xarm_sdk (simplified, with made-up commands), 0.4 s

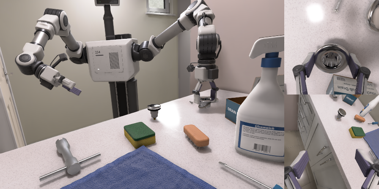R 611 75 120, -8 86 -51, 81 35 47, 96. L 490 565 46, 0 0 -100, -57 82 0, 70. Camera 1187 478 262, -94 -23 -26, -22 97 -6
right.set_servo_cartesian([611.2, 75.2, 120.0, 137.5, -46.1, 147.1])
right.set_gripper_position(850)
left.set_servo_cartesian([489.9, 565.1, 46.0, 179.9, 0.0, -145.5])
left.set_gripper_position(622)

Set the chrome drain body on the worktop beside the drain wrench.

right.set_servo_cartesian([641.3, 94.7, 96.4, 131.8, -59.0, 141.6])
left.set_servo_cartesian([501.6, 544.5, 123.7, 180.0, 0.0, -141.7])
left.set_gripper_position(522)
